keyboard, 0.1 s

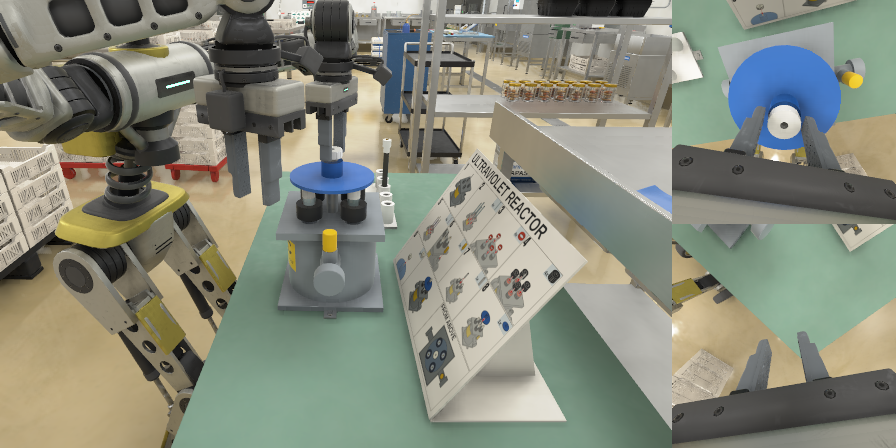R -90 192 462, 0 100 0, 85 0 -52, 32. L -5 238 760, 0 100 0, -43 0 -90, 45. Base. Camera 523, 0 45 89, 100 -1 0

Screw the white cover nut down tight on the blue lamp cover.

L> q13
